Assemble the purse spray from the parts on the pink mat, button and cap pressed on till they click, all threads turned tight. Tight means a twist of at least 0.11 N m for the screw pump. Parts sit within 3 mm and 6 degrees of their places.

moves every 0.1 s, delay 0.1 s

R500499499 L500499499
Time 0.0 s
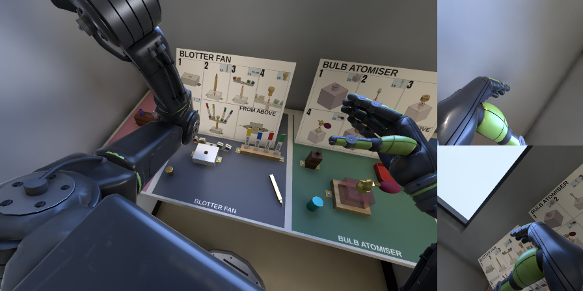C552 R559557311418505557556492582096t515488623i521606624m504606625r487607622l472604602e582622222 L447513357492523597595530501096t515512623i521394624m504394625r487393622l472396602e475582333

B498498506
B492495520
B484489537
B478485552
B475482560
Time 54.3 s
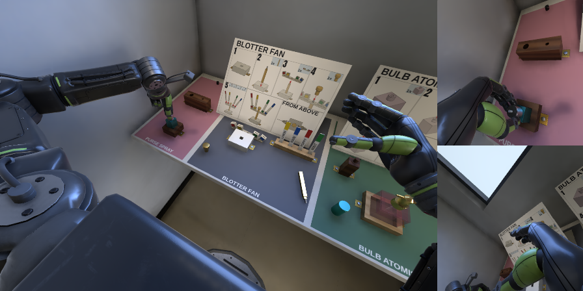C552 R559557311418505557556492582096t515488623i521606624m504606625r487607622l472604602e582622222 L454615381503599484519484403016t515469624i524437625m506439625r490460560l479460554e398555317

L502500497499550499500t501477492i498513496m500511496l500500498
L502501497499548499500t502473489i498514495m500512494r500499498l500500498
L502501497498546499500r500499498l500499498
L502501496498546499500
L502500496498546499500t501473489r499499499
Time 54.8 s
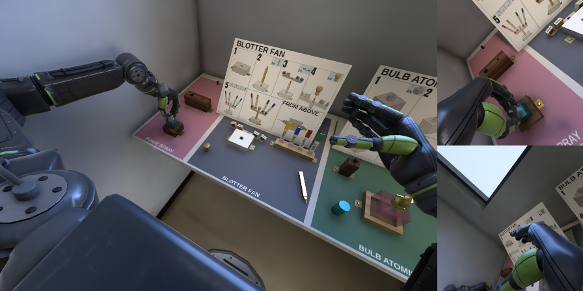C552 R559557311418505557556492582096t515488623i521606624m504606625r487607622l472604602e583622222 L454615381490599488437485424016t516469624i524437625m505439624r490459557l478459551e394553312

L501500496498547500500e510503512
L501500496498549500500e515504516
L500500496498552500500e520506520
L499500496498554500500e524506522
L499499497499555500500
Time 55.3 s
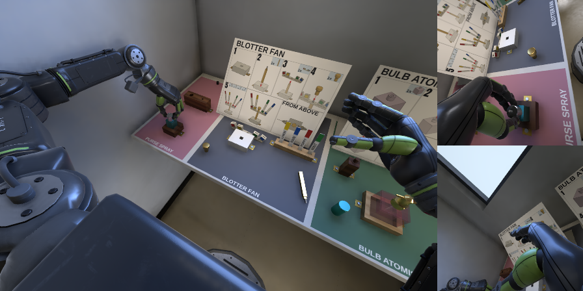C552 R559557311418505557556493582096t515488623i521606624m504606625r487607622l472604602e582622222 L455615381485599501401485502016t514469624i524437625m505438624r490458556l478458551e400556319

L498499497499554500500
L498498497499554501500t502478492i498512496m500511496r500499499
L498498498499554501500t501481494i498511497m500510497
L498498498499554501500t499478492i498513496
L497498498499555501500t497475490i498516495m501510496r500499500e525498514
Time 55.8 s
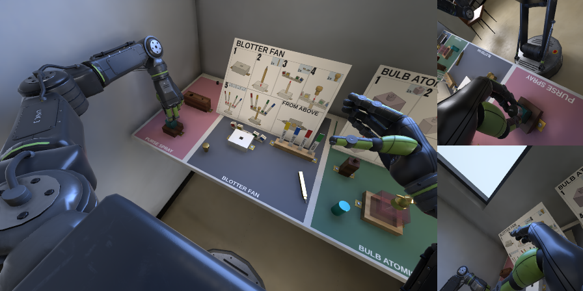C552 R559557311418505557556493582096t515488623i521606624m504606625r487607622l472604602e582622222 L455616380493599514448485584016t519468624i523435626m505440624r490457556l478458551e414559330

L496498498499554501500t496474490i498518494
L495497499499546501500m501506497
L495497499500536501500i497519493
L495497500500522501500t502489497i499510498m500501500
L495498501501509501500t507505501i501500500m500497501
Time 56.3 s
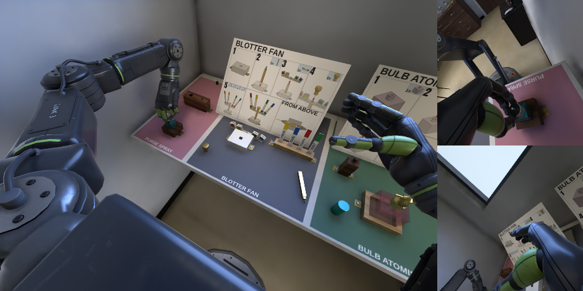C552 R559557311418504557556492582096t515488623i521606624m504606625r487607622l472604602e581622222 L455616380506599514527485595004t509461622i523435626m506448622r490457556l478458551e422558335

Lt508510502i501497500m500494502
L495499501501500501500t508509501i500496499m500492501
Lt504511500i500492499m500483502r500502502l500501502
Lt500508501m500480503r500503504l500501503
Li500498500m501481503r500502507l501503504
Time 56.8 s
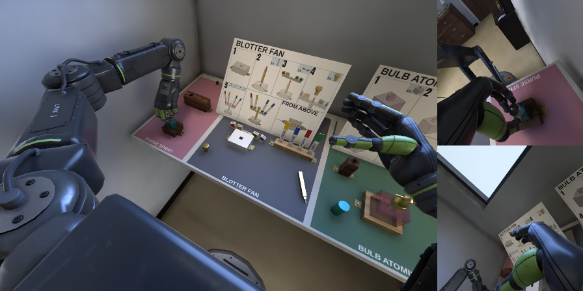C552 R559557311418505557556493582096t515488623i521606624m504606625r487607622l472604602e582622222 L454615380505599514531485594028t517475624i524428625m506435624r490458557l478459552e423558335

Lt498502500i500502500m501495501l501501505
L502495499501496500500m501502500r500500503
L502489499501491500500t499500500m500504500r500500502l500500503
L501484499501482500500r500500502
L501481499501474500500r500500502l500500502e496492499
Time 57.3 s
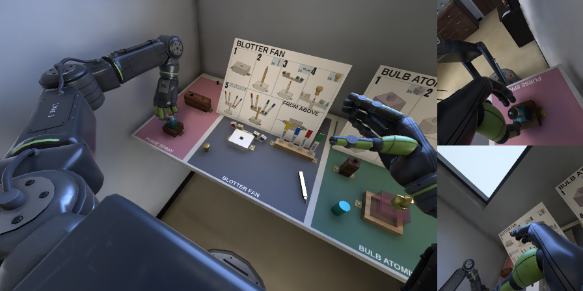C552 R559557311418505557556492582096t515488623i521606624m504606625r487607622l472604602e582622222 L454613380504599515522484596035t515478624i524428625m506428625r490460564l479461558e423557335

L501484499500477500500r500500502
L501491499500488500500
L501497498
hold
hold
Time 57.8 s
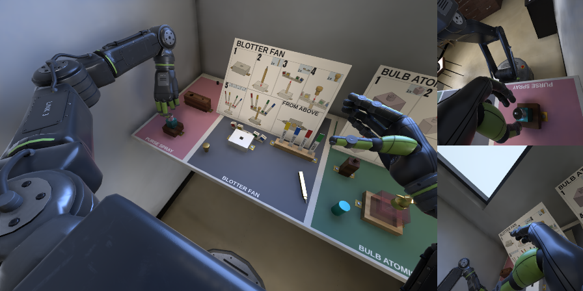C552 R559557311418505557556492582096t515488623i521606624m504606625r487607622l472604602e582622222 L454608380500599515496485599035t515478624i524428625m506428625r490460566l478461559e421555334

Lt500501500i500498500m500501500
Lt500509501i498489502m499511494
Lt500521501i496478501m499525476
Lt500529499i495472498m500526463
Lt500525497i494478496m502513463
Li495489497m501502477
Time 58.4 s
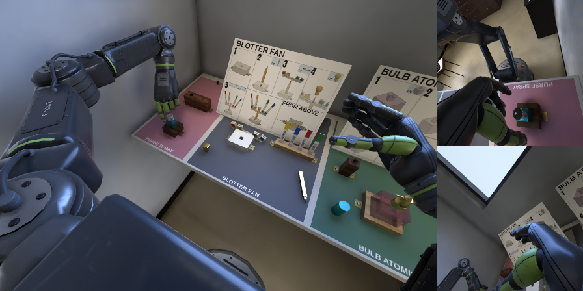C552 R559557311418505557556492582096t515488623i521606624m504606625r487607622l472604602e582622222 L454608380500599515496485599059t515503625i519401626m506456593r490460566l478461560e421555334

Lm500500488
Lt500502500i499499500m500501494
hold
hold
L500497499500499500500t500497501i500502501
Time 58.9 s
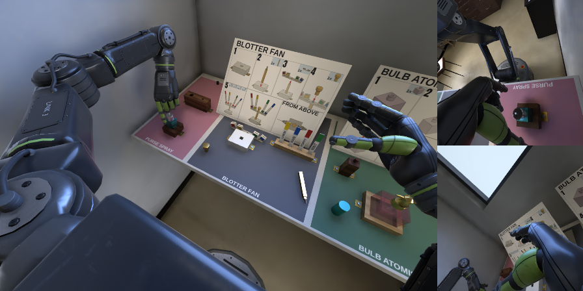C552 R559557311418505557556492582096t515488623i521606624m504606625r487607622l472604602e582622222 L454608380500599515496485599072t515513623i515394624m506456574r490460566l478461560e421555334

L502492500500495501500t500483502i499512502
L506487502500488502500t500484501
L512488506499475504500t500488500i500514500
L516492510498464506500t500491500i500511500
L518495512497459507500t500486500i500511500
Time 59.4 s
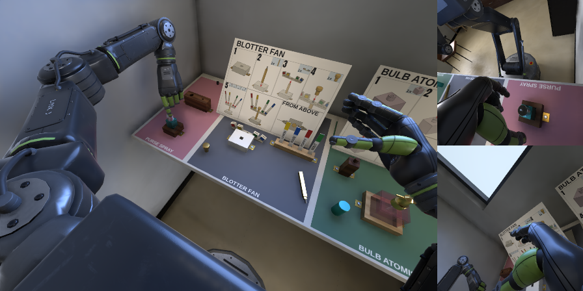C552 R559557311418505557556492582096t515488623i521606624m504606625r487607622l472604602e582622222 L457604382492599512471486595047t515495624i515410625m506456574r490460566l478461560e424554335

L519495512496457506500t500486500i500512500
L517494512495457505500t500490500i500511500
L516494512495456504500i500508500e510497503
L516495513495457503500t501495499i501507499m500500499r500500499l501500499e506497501
L514495513495457501500t500498500i500505500m500500501r500501500l501500500e499499501
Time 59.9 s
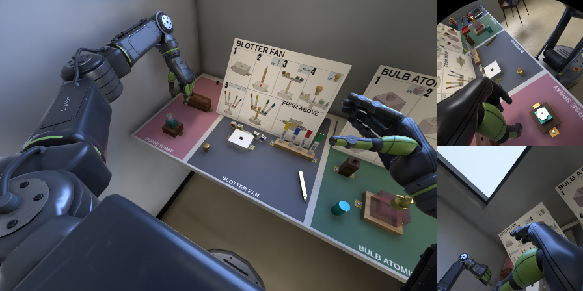C552 R559557311418505557556493582096t515488623i521606624m504606625r487607622l472604602e582622222 L466602389482598489412489546024t515480625i515426626m506457574r490460566l478461559e433554338

L513495514494456500500i500502500m500500501r500500501
L510495514494456499500t501489498i501512498m500500499r500500499l500500499
L508495515494456498500t500499500i500501500m500499500r500499500l500500501
L507495515495456497500t501491498i501509498m500500499r500500499l500500499
L506495515496456496500t499504501i499495501m500500501r500500501l500500501
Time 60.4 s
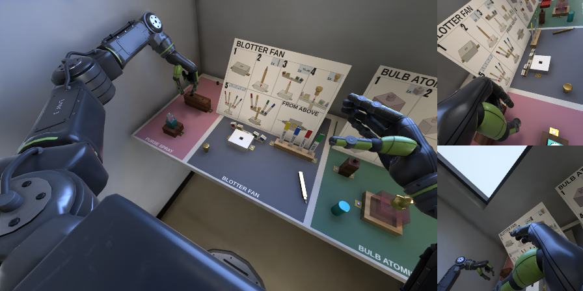C552 R559557311418505557556492582096t515488623i521606624m504606625r487607622l472604602e582622221 L472600397502594467405492470013t516473624i516434625m506456574r490460566l479461559e429555337

L504496514497456495500e467500485
L503496514498456494500e468498484
L502496514498457493500e472497484
L501496515499458493500e476495484
L500495515500459493500
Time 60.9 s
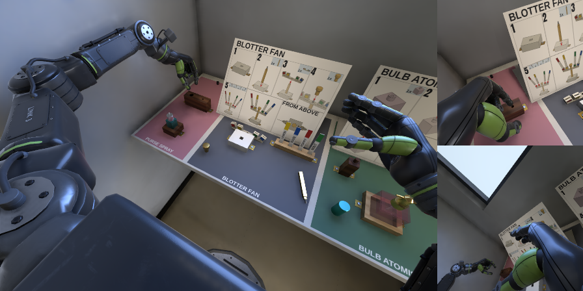C552 R559557311418505557556492582096t515488623i521606624m504606625r487607622l472604602e582622222 L475597406537590476455495411017t515476625i515431625m506456574r490460566l479461560e413555330

L500495514501461493500
L501496512502463494500
L501496512503465494500
L502494513504464494500e505509503
L502494513505464495500e511514507
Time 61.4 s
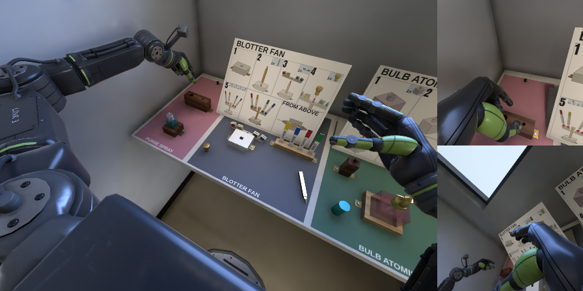C552 R559557311418505557556492582096t515488623i521606624m504606625r487607622l472604602e582622222 L476595415553584509520498402017t515476625i515431625m506456574r490460566l479461560e407553326

L502494511505469496500e513510508
L501494508504477497500e512503508
L501497503502487498500
L501498500501495499500
hold
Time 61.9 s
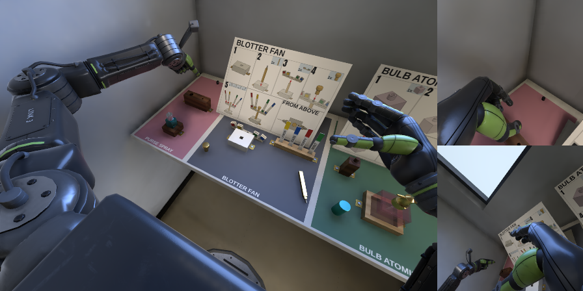C552 R559556311418505557556493582096t515488623i521606624m504606625r487607622l472604602e582621222 L476593420549580535557500418017t515476625i515431625m506456574r490460566l479461560e412556329

hold
hold
Le502509500
Le502515499
Le503518499
L501499498e505522499
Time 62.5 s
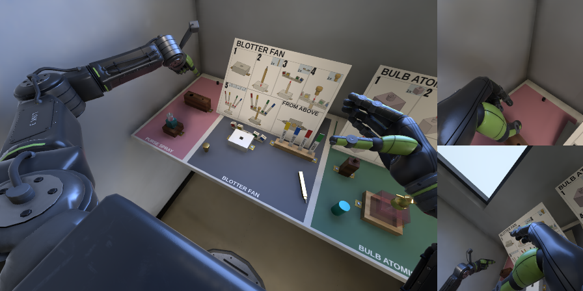C552 R559557311418505557556492582096t515488623i521606624m504606625r487607622l472604602e582622222 L476594421549580535558500418017t515476625i515431625m506456574r490460566l479461560e413560329

Le506522499
L501498499e507521499
Le509524498
L501498499e511525498
Le512524498
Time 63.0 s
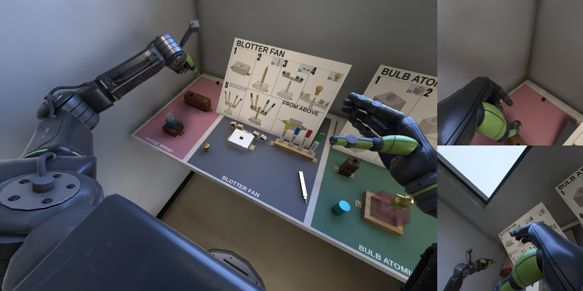C552 R559557311418505557556492582096t515488623i521606624m504606625r487607622l472604602e582621222 L476594421549580535558500418017t515476625i515431625m506456574r490460566l479461560e416572328

Le515525498
L501498498e518526497
L501497498e520525497
L501497499e523525497
Le526525497
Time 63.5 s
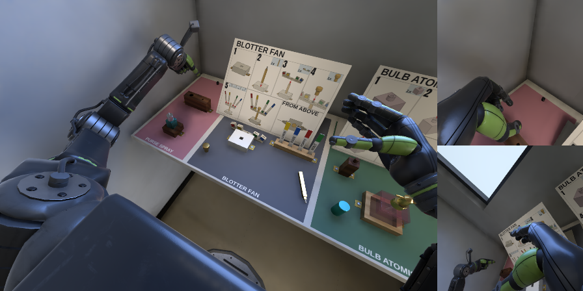C552 R559557311418505557556492582096t515488623i521606624m504606625r487607622l472604602e582622222 L476594420549580535558500418017t515476625i515431625m506456574r490460566l479461560e424585326

L501498499e528523497
Le530521497
L501497499e533519496
Le535516496
L500497499e536513496
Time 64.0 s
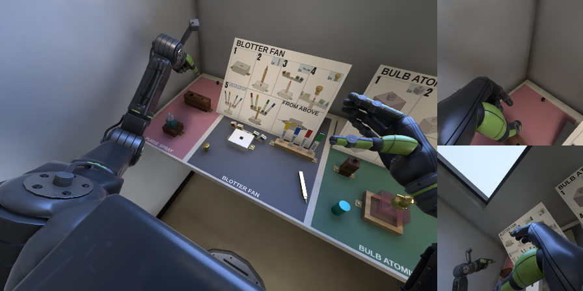C552 R559556311418505557556493582096t515488623i521606624m504606625r487607622l472604602e582621222 L476594421549580535557500418017t515476625i515431625m506456574r490460566l479461560e439597324

Le530509497
hold
hold
L500498498
hold
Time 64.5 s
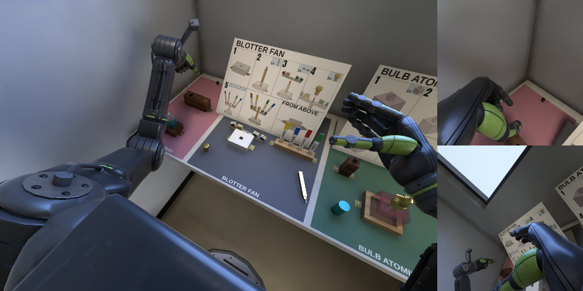C552 R559557311418505557556493582096t515488623i521606624m504606625r487607622l472604602e582622222 L476594421549580535557500418017t515476625i515431625m506456574r490460566l479461560e450601323

hold
L499499498
L496499497500499499500 B501500497
L492499496 B502501494
L489499494500498500500 B503501491
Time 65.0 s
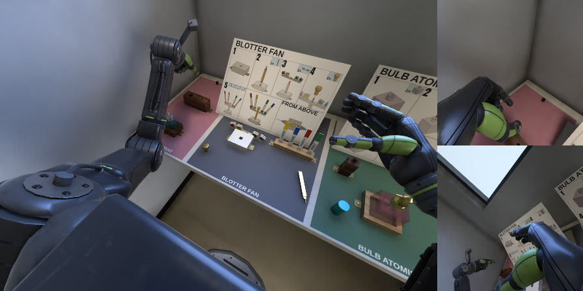C552 R559557311418505557556492582096t515488623i521606624m504606625r487607622l472604602e582622222 L475594420549580535558500419017t515476625i515431625m506456574r490460566l479461560e449601323

L484499493500497500500 B504501489
L481498491500497500500 B506501487
L479499489500497500500 B506502485
L476499488500497500500 B507502482
L473499487500496500500 B507502480
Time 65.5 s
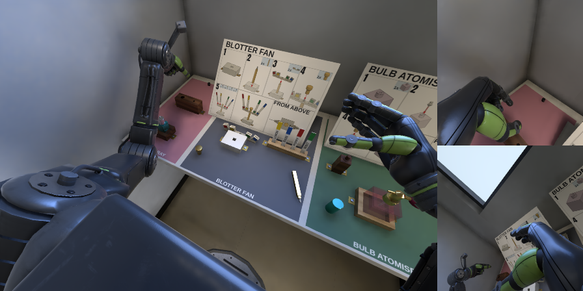C552 R559557311418505557556493582096t515488623i521606624m504606625r487607622l472604602e582621222 L465594416547580538562500422017t515476625i515431625m506456574r490460566l479461560e444604319

L471498485500496500500 B508502479
L471499484500496500500 B508502478
L471499483500496500500 B508503478
L470499482500495500500 B508503477
L469498482500495500500 B509502477
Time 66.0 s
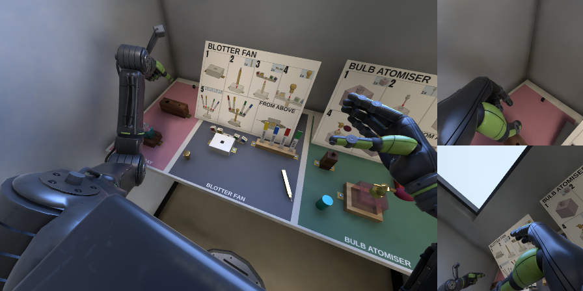C552 R559557311418505557556492582096t515488623i521606624m504606625r487607622l472604602e582622222 L449594408544579541568500427017t515476625i515431625m506456574r490460566l479461560e437607313

L471499482499495501500 B509502476
L473499481499496501500 B509503477
L474499481500496500500 B508503478
L473498482500496500500 B508502480
L476498483500496500500 B507502481
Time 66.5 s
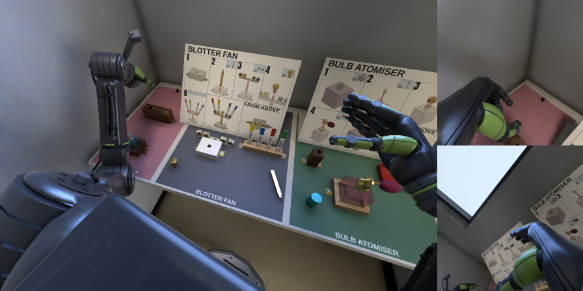C552 R559557311418505557556493582096t515488623i521606624m504606625r487607622l472604602e582621222 L433594399540580545574500433017t515476625i515431625m506456574r490460566l479461560e430610307

L480498484500497500500 B506502483
L483499485500497500500 B505501484
L484499487500497500500 B505501487
L488499490500498500500 B504501490
L492499493 B503501492
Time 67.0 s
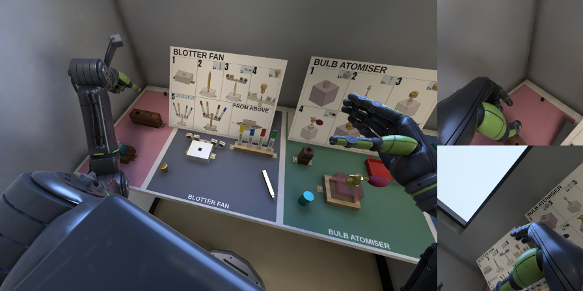C552 R559557311418505557556492582096t515488623i521606624m504606625r487607622l472604602e582622222 L423594392538580547578500437017t515476625i515431625m506456574r490460566l479461560e427613302

L495499494500499500500 B502501494
L498498496
hold
hold
hold
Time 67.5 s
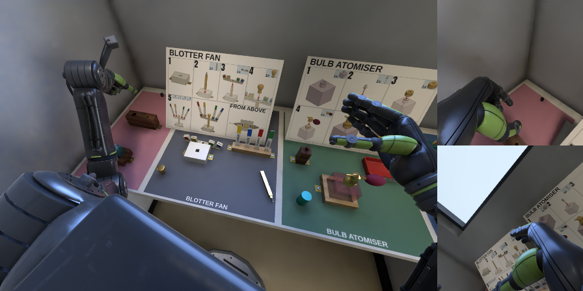C552 R559557311418505557556492582096t515488623i521606624m504606625r487607622l472604602e582622222 L421594391537580547578500438017t515476625i515431625m506456574r490460566l479461560e427613301

hold
L503504509500502500500
L505511520500503500500
L507518532500505500500
L509522540500506501500
